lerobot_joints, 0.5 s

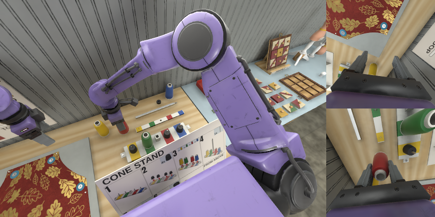R joints 129 -6 40 90 -21 -58 -18, 474 18 102, 0 0 -100, -100 0 0, 44. L joints 136 49 39 104 -40 -85 -13, 500 278 172, 0 0 -100, 97 25 0, 72. Torso joints 709. Base. Head -25 54. Camera 117 -30 636, 53 -25 -81, -42 -91 0
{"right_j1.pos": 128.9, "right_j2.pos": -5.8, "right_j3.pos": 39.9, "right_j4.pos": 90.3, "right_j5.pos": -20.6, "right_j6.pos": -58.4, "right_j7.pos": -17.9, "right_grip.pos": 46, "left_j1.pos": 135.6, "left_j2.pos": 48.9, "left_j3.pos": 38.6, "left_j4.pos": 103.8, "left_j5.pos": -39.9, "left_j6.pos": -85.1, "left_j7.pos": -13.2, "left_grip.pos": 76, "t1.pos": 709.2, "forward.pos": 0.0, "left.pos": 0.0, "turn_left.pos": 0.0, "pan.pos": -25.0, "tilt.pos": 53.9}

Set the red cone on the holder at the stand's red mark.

{"right_j1.pos": 146.1, "right_j2.pos": 11.0, "right_j3.pos": 40.1, "right_j4.pos": 110.5, "right_j5.pos": -19.5, "right_j6.pos": -63.2, "right_j7.pos": -18.1, "right_grip.pos": 36, "left_j1.pos": 135.7, "left_j2.pos": 48.9, "left_j3.pos": 38.6, "left_j4.pos": 103.9, "left_j5.pos": -39.8, "left_j6.pos": -85.2, "left_j7.pos": -13.2, "left_grip.pos": 76, "t1.pos": 708.4, "forward.pos": 0.0, "left.pos": 0.0, "turn_left.pos": 0.0, "pan.pos": -24.9, "tilt.pos": 53.9}
